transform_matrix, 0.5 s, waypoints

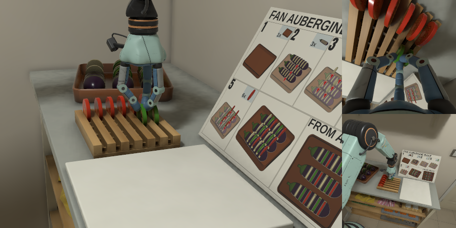R 510 -132 63, 0 0 -100, 100 1 0, 4, tips 0 -13 147, 6 6 145, -7 6 146. Base. Camera 246 -970 346, 34 88 -33, 93 -36 2
matrix: -0.006 1.000 0.002 0.510 1.000 0.006 0.000 -0.132 0.000 0.002 -1.000 0.063; gripper: 0.004; thumb: 0.000 -0.013 0.147; index: 0.006 0.006 0.145; middle: -0.007 0.006 0.146
base: 0.000 0.000 0.000

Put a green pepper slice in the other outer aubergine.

matrix: -0.050 0.999 -0.005 0.510 0.999 0.050 -0.001 -0.117 0.000 -0.005 -1.000 0.126; gripper: 0.000; thumb: 0.000 -0.002 0.142; index: -0.001 -0.001 0.140; middle: 0.002 -0.001 0.140
